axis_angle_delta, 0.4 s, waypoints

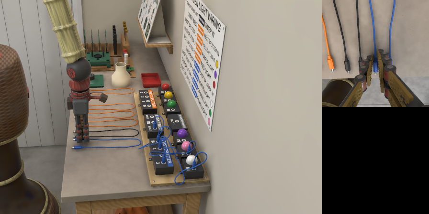R 376 -379 33, -1 1 -100, -19 -98 -1, 10. Base. Camera 234 -1509 831, 32 80 -51, 94 -34 5

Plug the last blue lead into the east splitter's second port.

position: 4.0 -3.6 6.0; rotation: 0.29 -0.95 -0.08 17.3; gripper: 0.7
base: 0.1 0.1 0.0
